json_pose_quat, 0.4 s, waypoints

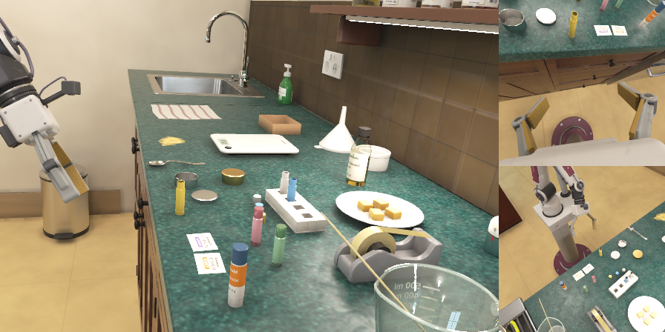R 420 25 33, 49 -31 -81, -3 -94 34, 144. Camera 484 -735 359, 28 90 -32, 96 -27 9
{"arm": {"position": [0.420, 0.025, 0.033], "rotation": [0.169, 0.952, 0.029, 0.253], "gripper": 0.144}}

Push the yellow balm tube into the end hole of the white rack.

{"arm": {"position": [0.434, 0.022, 0.045], "rotation": [0.119, 0.956, 0.027, 0.266], "gripper": 0.104}}
